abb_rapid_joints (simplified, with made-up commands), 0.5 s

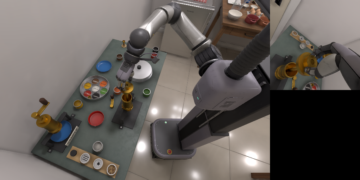R joints 124 43 77 106 111 57 -170, 470 -1 1173, 0 0 -100, 60 80 0, 28, tips 12 19 104, 20 59 106, 5 59 105, -8 36 47. Torso joints 825. Base. Camera 445 327 1652, -2 -54 -84, -100 0 3
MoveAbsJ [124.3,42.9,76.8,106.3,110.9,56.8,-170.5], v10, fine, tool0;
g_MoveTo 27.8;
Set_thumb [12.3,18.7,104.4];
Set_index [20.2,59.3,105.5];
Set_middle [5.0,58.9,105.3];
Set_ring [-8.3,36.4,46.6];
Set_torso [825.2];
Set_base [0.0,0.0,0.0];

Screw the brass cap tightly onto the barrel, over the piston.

MoveAbsJ [121.6,44.8,74.2,109.6,107.2,53.1,-169.7], v80, fine, tool0;
g_MoveTo 12.9;
Set_thumb [13.3,40.7,97.4];
Set_index [18.3,46.6,102.0];
Set_middle [4.8,48.0,101.3];
Set_ring [-8.3,36.4,46.5];
Set_base [0.0,0.1,0.0];
